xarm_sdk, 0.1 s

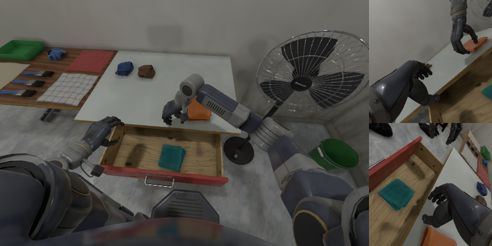R 459 79 882, 5 -21 -98, 0 98 -21, 45, tips 15 17 124, 21 76 125, 4 76 125, -13 77 121, -28 79 110. L 357 309 926, 51 -13 -85, -83 20 -53, 59, tips 14 -10 124, 21 -84 126, 4 -84 125, -12 -84 122, -27 -87 109. Base. Head 5 57. Camera 103 7 1432, 54 5 -84, 9 -100 0
right.set_servo_cartesian([459.4, 79.2, 882.5, -167.9, 3.1, -179.5])
right.set_gripper_position(395)
right.move_thumb(15.3, 16.7, 124.1)
right.move_index(21.2, 76.5, 125.4)
right.move_middle(4.0, 76.3, 125.1)
right.move_ring(-12.6, 76.8, 121.4)
right.move_little(-27.5, 78.9, 109.5)
left.set_servo_cartesian([356.6, 308.7, 926.3, -148.3, 0.0, -103.9])
left.set_gripper_position(524)
left.move_thumb(14.5, -9.9, 124.2)
left.move_index(20.8, -83.8, 125.7)
left.move_middle(4.1, -84.3, 125.2)
left.move_ring(-12.5, -84.4, 121.8)
left.move_little(-27.3, -86.7, 109.4)
base.move(0.0, 0.0, 0.0)
head.move(4.9, 56.9)

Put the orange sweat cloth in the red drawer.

right.set_servo_cartesian([493.2, 63.3, 885.9, -168.0, 4.0, -179.0])
right.set_gripper_position(393)
right.move_thumb(15.2, 17.0, 124.1)
right.move_index(21.1, 76.7, 125.3)
right.move_middle(4.0, 76.8, 125.1)
right.move_ring(-12.6, 77.3, 121.4)
right.move_little(-27.5, 79.1, 109.5)
left.set_servo_cartesian([356.5, 308.6, 926.3, -148.3, 0.0, -103.9])
left.set_gripper_position(527)
left.move_thumb(14.6, -9.6, 124.2)
left.move_index(20.7, -84.0, 125.7)
left.move_middle(4.2, -84.5, 125.2)
left.move_ring(-12.4, -84.5, 121.8)
left.move_little(-27.3, -86.6, 109.4)
